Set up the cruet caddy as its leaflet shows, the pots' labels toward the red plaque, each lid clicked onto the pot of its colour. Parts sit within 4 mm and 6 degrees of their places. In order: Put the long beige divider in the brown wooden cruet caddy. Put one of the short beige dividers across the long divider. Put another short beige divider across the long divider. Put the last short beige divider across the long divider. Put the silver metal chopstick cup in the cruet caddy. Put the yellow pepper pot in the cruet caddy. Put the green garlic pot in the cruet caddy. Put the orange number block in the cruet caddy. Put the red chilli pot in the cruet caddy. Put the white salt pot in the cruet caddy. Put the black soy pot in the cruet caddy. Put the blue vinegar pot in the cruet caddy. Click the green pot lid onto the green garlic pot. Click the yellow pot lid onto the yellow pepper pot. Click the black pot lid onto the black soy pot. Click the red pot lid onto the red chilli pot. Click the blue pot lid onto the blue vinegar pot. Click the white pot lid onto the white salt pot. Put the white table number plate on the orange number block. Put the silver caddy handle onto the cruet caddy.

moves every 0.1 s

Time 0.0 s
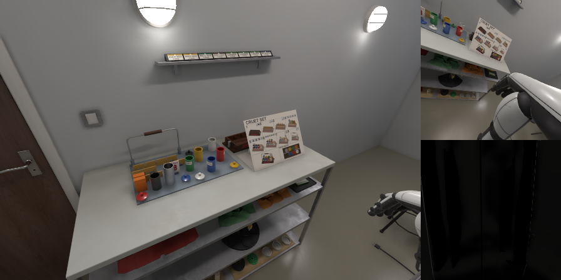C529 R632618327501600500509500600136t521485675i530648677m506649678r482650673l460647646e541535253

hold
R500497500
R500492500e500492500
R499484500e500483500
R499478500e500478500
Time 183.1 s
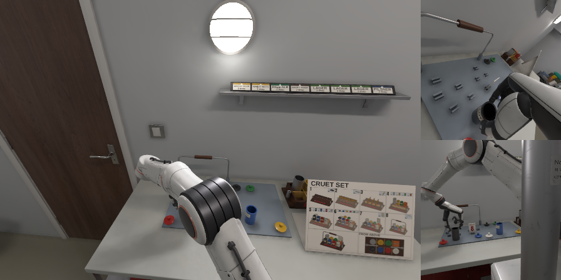C529 R470669400498600499596503529030t521531677i521603678m509562605r486557594l470555584e500569308

Rt500504500i500498500
Rt500499500
Rt501505499i501493499m500500499r500500499l500500499
Rt501511497i502487497m500500496r500500496l500501497
Rt501516496i502483496m500500495l501501496
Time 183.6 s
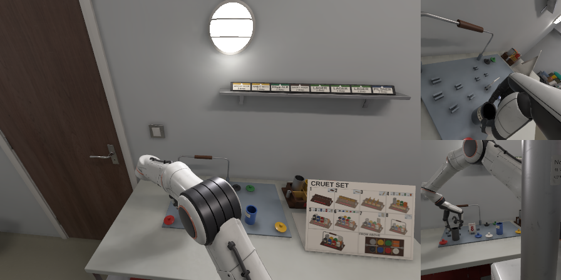C529 R470669400498600499596503529026t522533676i522600678m509562602r486557591l470556582e500569308

Rm500500495r500500496l501501496
Rt501516497m500500495r500500496l501501497
Rm500500496r500500496l501501497
Rm500500496r500501496l500501497
Rm500500496r500501496l500501497
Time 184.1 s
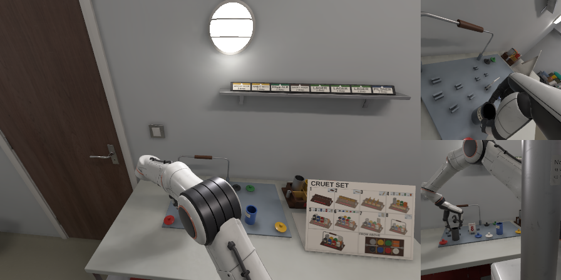C529 R470669400498600499596503529026t522533676i522599678m509562595r486558585l470558577e500569308

R501498499
R501495499m500500496r499501496l500501497
R501492499
R501489499m500501497r500501497l500501497
R501489498m500502498r500502498
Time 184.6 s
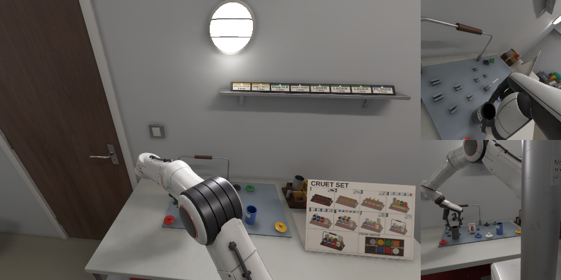C529 R470666400498600499596503529026t522533676i522599678m509563590r486559580l469559573e501568308

R500492499
hold
R501499499
hold
R502498499500499500500
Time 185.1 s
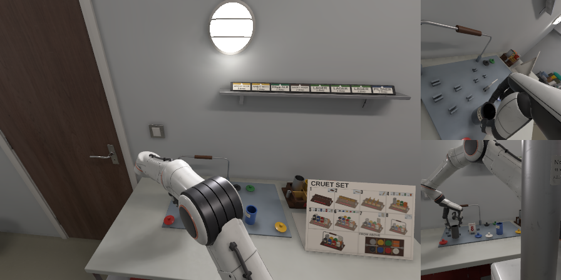C529 R470665400498600499596502530027t522533676i522599678m509564589r486560580l469559572e501568307

R506497499500497500500
R511495499500494500500
R517493499500491501500
R521492499500488501500
R526491499500485500500
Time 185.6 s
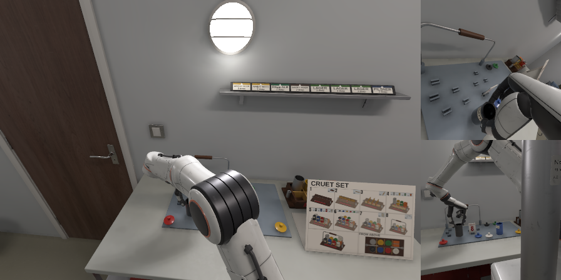C529 R478663400497600498589503545027t522533676i522599678m509564589r486560580l469559572e506561303

R528491499501484500500
R529490499501483500500
R529490499500483500500
R529490500500483500500
R530490500501482500500
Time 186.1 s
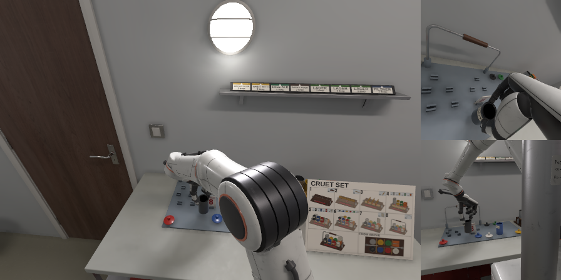C529 R493658401498600497569503572027t522533676i522599678m509564589r486560580l469559572e519549294

R531490499501482500500
R530490499501483500500
R530490500501483500500
R530490500501483500500
R530490499500483500500
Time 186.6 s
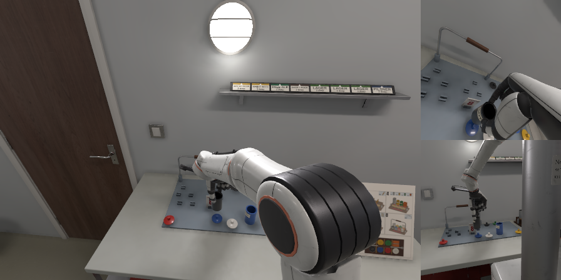C529 R509654401500600498541502591027t522533676i522599678m509564589r486560580l469559572e530542285

R530490500500483501500
R530490502500483501500
R529491505501483501500
R526492509501485501500
R523493513501488500500
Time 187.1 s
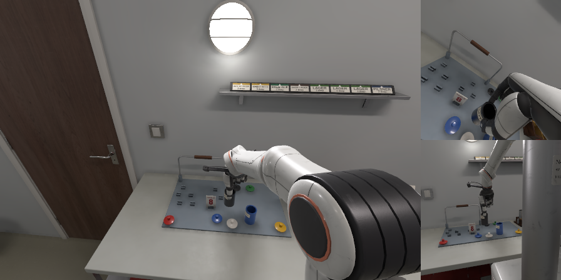C529 R524650404500600498511502599027t522533676i522599678m509564589r486560580l469559572e538540280

R520494518500490500500
R516495522500492500500
R511497523
R506498521501498500500
R503498511
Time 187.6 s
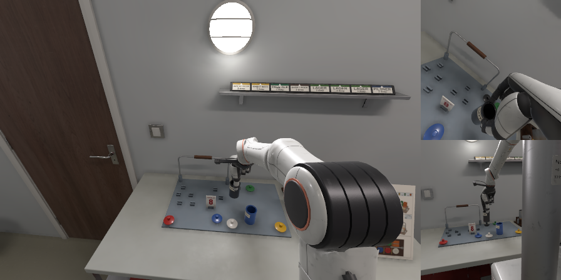C529 R530649416501600497500503600027t522533676i522599678m509564589r486560580l469559572e540543289

R501498502
hold
R500499499
B500499500
R501499499 B500492500
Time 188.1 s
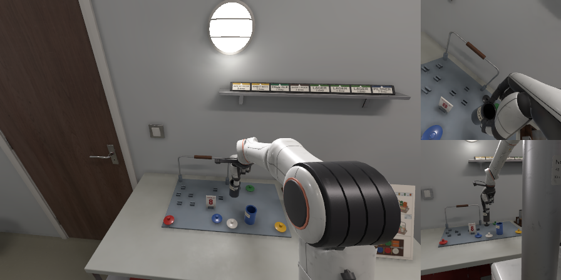C529 R530649416501600498501502600027t522533676i522599678m509564589r486560580l469559572e540543290

B500480500
B500466500
B500454500
B499445500
B499441500
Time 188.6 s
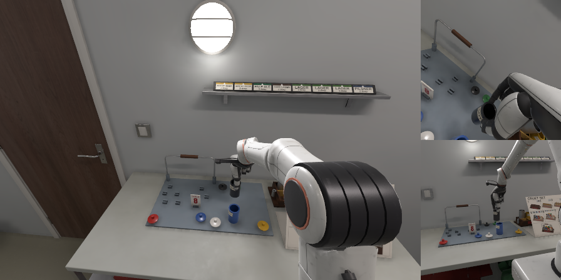C529 R531649416501600498501502600027t522533676i522599678m509564589r486560580l469559572e537543290

R500498498500500501500 B499441500
R499499499 B500444500
B500452500
B500463500
B500476500
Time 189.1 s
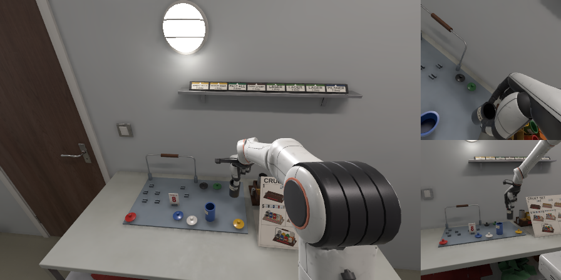C529 R530649416500600498501502600027t521533676i522599678m509564589r486560580l469559572e538544290

B500490500
hold
hold
hold
hold
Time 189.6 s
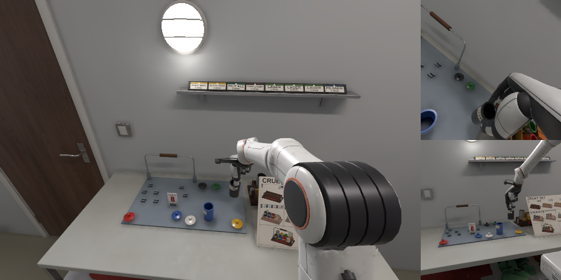C529 R530649416500600498501502600027t521533676i522599678m509564589r486560580l469559572e540543290

R506498500500497500500
R511498502500493500500
R517498504500490501500
R522498504500488501500
R526498505501485501500
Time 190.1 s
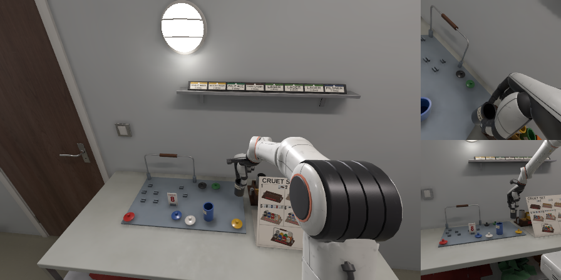C529 R538649418501600497484503599027t521533676i522599678m509564589r486560580l469559572e543545292

R527497507501484501500
R529498507501483501500
R531498507501482501500
R531498507500482501500
R531498508500482501500
